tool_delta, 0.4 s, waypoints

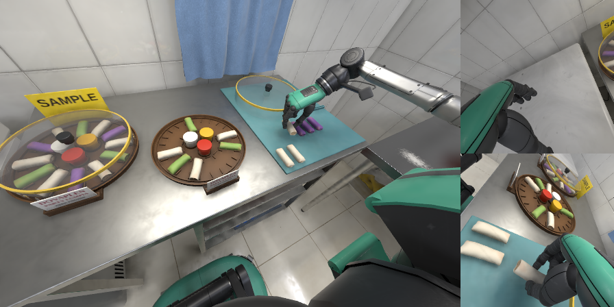R 242 329 409, -1 100 0, -98 -1 -19, 10, tips 15 28 124, 15 62 125, 7 44 63, -10 41 57, -22 41 52. L -535 88 -79, 0 100 0, 71 0 -71, 96, tips 15 12 123, 21 -106 124, 4 -106 125, -13 -107 122, -28 -104 102. Base. Head -26 38. Camera 388, 8 77 63, 99 -11 0

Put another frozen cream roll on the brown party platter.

R534596494500501462490t501513497i502487496m500500500r500501499l500501499 L500500500 B500500500
